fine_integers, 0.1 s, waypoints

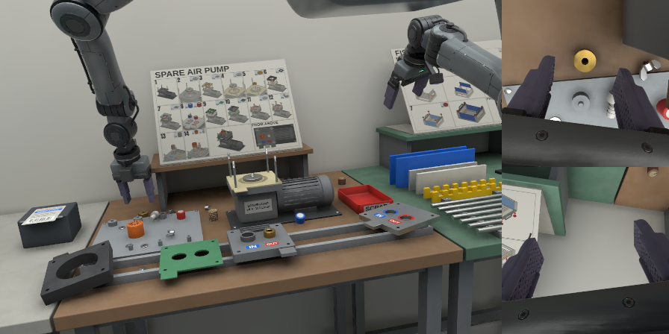R 416 -288 1135, 60 -8 -79, -17 96 -23, 94. L 528 470 920, 23 -7 -97, -29 -96 0, 61. Base. Camera -651 367 1268, 95 -18 -24, -21 -97 -9
41637,-28789,113498,-3155,24819,-2190,9400,52805,46952,92036,30452,-4585,3742,6087,0,0,0

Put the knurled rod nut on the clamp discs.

41623,-28835,113523,-3140,24886,-2135,9400,52805,46952,91236,30450,-4661,3786,4387,33,-4,-3
